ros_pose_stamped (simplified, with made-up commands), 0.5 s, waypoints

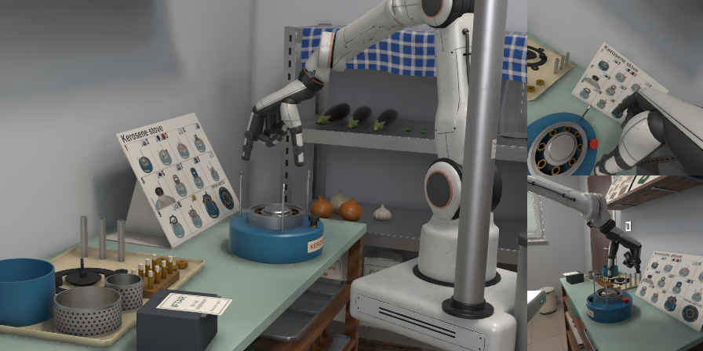R 621 -60 213, 0 1 -100, 95 33 0, 80, tips 21 0 179, 27 138 180, 8 63 127, -14 57 93, -30 56 84. Base. Camera -789 1433 607, 68 -70 -21, -72 -70 2
pose: {position: {x: 0.6213, y: -0.0598, z: 0.2135}, orientation: {x: -0.580, y: -0.814, z: -0.004, w: 0.003}}
gripper: {position: 0.0798}
thumb: {thumb_x: 0.0213, thumb_y: -0.0004, thumb_z: 0.1787}
index: {index_x: 0.0271, index_y: 0.1384, index_z: 0.1796}
middle: {middle_x: 0.0075, middle_y: 0.0629, middle_z: 0.1268}
ring: {ring_x: -0.0144, ring_y: 0.0567, ring_z: 0.0932}
little: {little_x: -0.0305, little_y: 0.0555, little_z: 0.0844}
base: {forward: 0.0000, left: 0.0000, turn_left: 0.000}

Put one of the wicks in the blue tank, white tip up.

pose: {position: {x: 0.6210, y: -0.0590, z: 0.2157}, orientation: {x: -0.580, y: -0.814, z: -0.004, w: 0.003}}
gripper: {position: 0.0902}
thumb: {thumb_x: 0.0215, thumb_y: -0.0083, thumb_z: 0.1762}
index: {index_x: 0.0212, index_y: 0.1416, index_z: 0.1779}
middle: {middle_x: 0.0092, middle_y: 0.0618, middle_z: 0.1053}
ring: {ring_x: -0.0146, ring_y: 0.0567, ring_z: 0.0934}
little: {little_x: -0.0297, little_y: 0.0549, little_z: 0.0842}
base: {forward: 0.0001, left: -0.0001, turn_left: 0.000}
